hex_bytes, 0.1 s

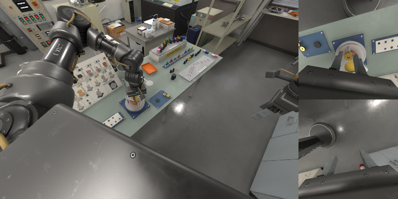R 460 366 191, 0 100 0, 80 0 60, 69. L -75 551 379, 0 100 0, -96 0 -26, 34. Base. Camera 1548, 0 83 57, 100 0 0

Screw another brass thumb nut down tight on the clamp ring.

8008008008008008005FA7F57E978E8008017E5B1A800800800
